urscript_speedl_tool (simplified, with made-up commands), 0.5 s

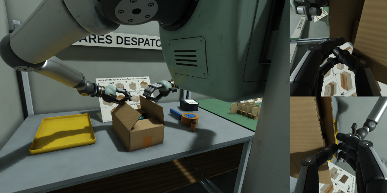R 23 209 815, -83 30 -47, -26 -95 -16, 0, tips 0 -10 143, 23 5 147, 0 6 147, -23 6 147. L -90 235 855, 83 31 47, -28 95 -14, 0, tips 0 -3 140, 23 3 143, 0 -12 150, -23 4 143. Base. Camera 1247, 1 25 97, 100 -3 0

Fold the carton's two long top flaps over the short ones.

right: speedl(in_tool([0.000, -0.002, 0.091, 0.00, 0.00, 0.00]), a=5)
right: rq_move(255)
right: set_thumb([0.000, 0.019, -0.003])
right: set_index([0.000, -0.003, -0.001])
right: set_middle([0.000, -0.005, -0.002])
right: set_ring([0.000, -0.005, -0.002])
left: speedl(in_tool([0.000, 0.000, 0.000, 0.00, 0.00, 0.00]), a=5)
left: rq_move(255)
left: set_thumb([0.000, 0.006, 0.004])
left: set_index([0.000, -0.003, 0.002])
left: set_middle([0.000, -0.005, 0.002])
left: set_ring([0.000, -0.004, 0.002])
set_base([0.000, 0.000, 0.000])
